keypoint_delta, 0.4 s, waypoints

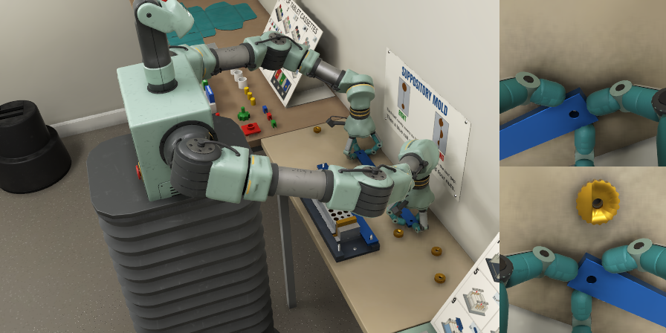R 330 1162 1191, 0 100 0, -28 0 96, 26, tips 0 -13 131, 23 12 132, -21 11 132. L 234 1161 1524, 0 100 0, -28 0 96, 25, tips 0 12 131, 22 -11 132, -21 -10 132. Base. Camera 1164, -6 61 79, 100 10 0

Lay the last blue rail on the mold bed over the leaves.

R496454499495500514504500485t500502499i490497496m509497495 L496455497504499487496499515t500496498i489503494m511503494 B500500500
